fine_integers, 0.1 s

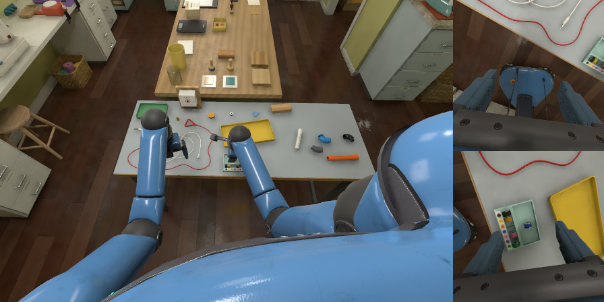R 543 -204 130, 31 0 -95, 88 -37 29, 80. L 530 45 237, 0 0 -100, -6 -100 0, 94. Base. Camera 94 -22 935, 49 -17 -86, -33 -94 0
54314,-20384,13011,24282,16556,3855,8040,52982,4547,23709,31360,-868,63,9400,0,0,0

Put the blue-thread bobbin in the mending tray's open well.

done
